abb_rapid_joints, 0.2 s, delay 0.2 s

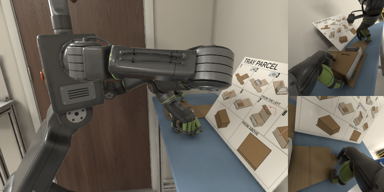R joints 86 51 -113 132 52 -107 152, 352 -271 -2, 1 -2 -100, 40 -92 2, 22, tips 17 22 106, 16 74 110, 6 44 74, -10 40 66, -21 39 60. L joints 39 13 -32 85 75 -69 -32, 492 -43 36, -9 -44 -89, -36 85 -38, 48, tips 14 -4 124, 14 -90 124, 6 -44 75, -10 -41 66, -22 -39 60. Torso joints 426. Base. Camera -73 -725 354, 46 83 -30, 86 -50 -5
T_ROB_R: MoveAbsJ [86.2,50.6,-112.7,132.5,52.4,-107.1,151.8], vmax, fine, tool0;
T_ROB_R: g_MoveTo 22.2;
T_ROB_R: Set_thumb [16.7,21.6,106.1];
T_ROB_R: Set_index [16.0,74.0,109.8];
T_ROB_R: Set_middle [6.2,43.7,74.5];
T_ROB_R: Set_ring [-9.7,40.2,66.2];
T_ROB_R: Set_little [-21.4,39.1,59.5];
T_ROB_L: MoveAbsJ [38.8,12.6,-32.3,85.4,75.1,-68.7,-31.5], vmax, fine, tool0;
T_ROB_L: g_MoveTo 47.7;
T_ROB_L: Set_thumb [14.5,-4.0,123.6];
T_ROB_L: Set_index [14.5,-89.9,124.2];
T_ROB_L: Set_middle [6.0,-43.6,74.7];
T_ROB_L: Set_ring [-9.8,-40.6,66.1];
T_ROB_L: Set_little [-21.6,-39.3,59.7];
Set_torso [425.9];
Set_base [0.0,0.0,0.0];

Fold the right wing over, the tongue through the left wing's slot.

T_ROB_R: MoveAbsJ [86.7,46.8,-119.5,135.3,40.7,-110.5,148.7], vmax, fine, tool0;
T_ROB_R: g_MoveTo 22.6;
T_ROB_R: Set_thumb [16.9,20.8,107.3];
T_ROB_R: Set_index [16.7,72.2,108.3];
T_ROB_R: Set_middle [6.2,43.7,74.6];
T_ROB_R: Set_ring [-9.7,40.1,65.6];
T_ROB_R: Set_little [-21.3,39.4,59.2];
T_ROB_L: MoveAbsJ [39.0,12.5,-33.0,84.5,74.0,-69.1,-30.8], vmax, fine, tool0;
T_ROB_L: g_MoveTo 32.8;
T_ROB_L: Set_thumb [14.6,-4.1,123.1];
T_ROB_L: Set_index [14.3,-77.3,124.2];
T_ROB_L: Set_middle [6.0,-43.6,74.8];
T_ROB_L: Set_little [-21.4,-39.3,59.7];
Set_base [0.1,0.0,0.0];
